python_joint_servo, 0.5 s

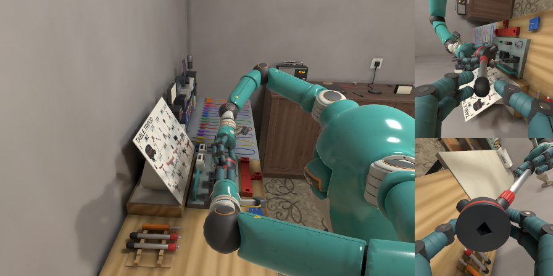R joints 109 74 -91 118 -17 23 133, 446 7 255, 1 92 -39, 49 34 80, 56, tips 0 -39 145, 12 35 146, -12 35 146. L joints 114 101 -97 108 -2 59 87, 446 196 322, 1 -94 -33, -1 33 -94, 26, tips 0 22 145, 12 -21 146, -12 -21 146. Torso joints 416. Base. Camera 453 751 747, 6 -88 -47, -100 -8 1
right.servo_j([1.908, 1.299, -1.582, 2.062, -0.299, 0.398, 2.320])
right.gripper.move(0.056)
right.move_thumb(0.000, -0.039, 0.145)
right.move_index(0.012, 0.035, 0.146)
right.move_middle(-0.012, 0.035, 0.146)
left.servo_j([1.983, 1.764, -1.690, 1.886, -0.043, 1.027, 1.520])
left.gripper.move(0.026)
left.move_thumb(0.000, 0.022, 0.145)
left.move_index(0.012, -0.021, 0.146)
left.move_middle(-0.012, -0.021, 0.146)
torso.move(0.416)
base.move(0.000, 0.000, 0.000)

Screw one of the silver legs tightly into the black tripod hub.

right.servo_j([1.906, 1.299, -1.579, 2.062, -0.297, 0.398, 2.318])
right.gripper.move(0.041)
right.move_thumb(0.000, 0.000, 0.132)
right.move_index(0.012, 0.004, 0.136)
right.move_middle(-0.012, 0.003, 0.136)
left.servo_j([2.019, 1.767, -1.733, 1.893, -0.034, 1.029, 2.447])
left.gripper.move(0.025)
left.move_thumb(0.000, 0.021, 0.145)
left.move_index(0.012, -0.020, 0.146)
left.move_middle(-0.012, -0.019, 0.146)
